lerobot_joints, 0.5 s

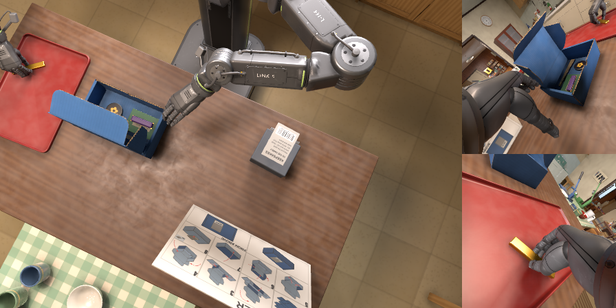R joints 96 77 -121 79 133 -42 -64, 499 -454 19, 0 0 -100, 74 68 0, 12, tips 12 24 104, 17 49 106, 5 49 105, -8 33 52, -17 33 47. L joints 110 63 -109 138 55 -48 57, 441 117 176, 17 -12 -98, -81 55 -21, 81, tips 13 11 103, 18 -88 104, 4 -89 105, -10 -90 102, -24 -87 86. Torso joints 659. Base. Camera 607 341 1047, -12 -5 -99, -41 91 1
{"right_j1.pos": 96.0, "right_j2.pos": 76.6, "right_j3.pos": -120.9, "right_j4.pos": 79.4, "right_j5.pos": 132.6, "right_j6.pos": -42.1, "right_j7.pos": -64.0, "right_grip.pos": 15, "right_thumb_x.pos": 12.1, "right_thumb_y.pos": 24.1, "right_thumb_z.pos": 104.3, "right_index_x.pos": 17.1, "right_index_y.pos": 49.0, "right_index_z.pos": 105.8, "right_middle_x.pos": 4.8, "right_middle_y.pos": 48.8, "right_middle_z.pos": 104.6, "right_ring_x.pos": -8.0, "right_ring_y.pos": 33.4, "right_ring_z.pos": 52.4, "right_little_x.pos": -17.3, "right_little_y.pos": 32.7, "right_little_z.pos": 47.0, "left_j1.pos": 110.0, "left_j2.pos": 62.9, "left_j3.pos": -109.3, "left_j4.pos": 138.2, "left_j5.pos": 55.3, "left_j6.pos": -48.1, "left_j7.pos": 57.0, "left_grip.pos": 100, "left_thumb_x.pos": 12.9, "left_thumb_y.pos": 10.5, "left_thumb_z.pos": 103.3, "left_index_x.pos": 17.5, "left_index_y.pos": -88.4, "left_index_z.pos": 104.5, "left_middle_x.pos": 3.6, "left_middle_y.pos": -89.5, "left_middle_z.pos": 105.3, "left_ring_x.pos": -10.1, "left_ring_y.pos": -89.9, "left_ring_z.pos": 102.4, "left_little_x.pos": -23.6, "left_little_y.pos": -86.8, "left_little_z.pos": 86.4, "t1.pos": 658.6, "forward.pos": 0.0, "left.pos": 0.0, "turn_left.pos": 0.0}

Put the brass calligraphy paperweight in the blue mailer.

{"right_j1.pos": 102.5, "right_j2.pos": 79.7, "right_j3.pos": -118.2, "right_j4.pos": 82.7, "right_j5.pos": 125.4, "right_j6.pos": -49.0, "right_j7.pos": -56.3, "right_grip.pos": 0, "right_thumb_x.pos": 14.3, "right_thumb_y.pos": 51.0, "right_thumb_z.pos": 93.5, "right_index_x.pos": 16.4, "right_index_y.pos": 31.8, "right_index_z.pos": 98.9, "right_middle_x.pos": 4.1, "right_middle_y.pos": 36.3, "right_middle_z.pos": 98.9, "right_ring_x.pos": -7.9, "right_ring_y.pos": 33.4, "right_ring_z.pos": 49.2, "right_little_x.pos": -17.3, "right_little_y.pos": 33.3, "right_little_z.pos": 43.9, "left_j1.pos": 109.9, "left_j2.pos": 62.9, "left_j3.pos": -109.3, "left_j4.pos": 138.2, "left_j5.pos": 55.3, "left_j6.pos": -48.2, "left_j7.pos": 57.0, "left_grip.pos": 100, "left_thumb_x.pos": 13.0, "left_thumb_y.pos": 10.3, "left_thumb_z.pos": 103.7, "left_index_x.pos": 18.4, "left_index_y.pos": -89.5, "left_index_z.pos": 104.0, "left_middle_x.pos": 3.7, "left_middle_y.pos": -88.8, "left_middle_z.pos": 105.7, "left_ring_x.pos": -10.1, "left_ring_y.pos": -90.0, "left_ring_z.pos": 102.4, "left_little_x.pos": -23.8, "left_little_y.pos": -87.5, "left_little_z.pos": 85.8, "t1.pos": 658.8, "forward.pos": 0.1, "left.pos": -0.1, "turn_left.pos": 0.0}
